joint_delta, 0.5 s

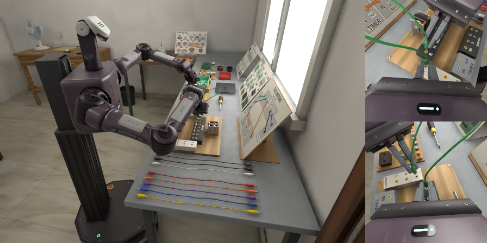R joints 70 24 -66 92 -60 -15 80, 564 93 83, 32 63 -71, 89 -45 0, 10. L joints 113 55 -124 93 -35 40 -118, 558 165 85, 9 -70 -71, -99 -13 0, 10. Torso joints 598. Base. Camera 346 -971 657, 9 86 -50, 99 -11 -1

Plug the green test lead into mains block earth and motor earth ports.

R483502492498520494483490 L479500498498516486494490 B500500500
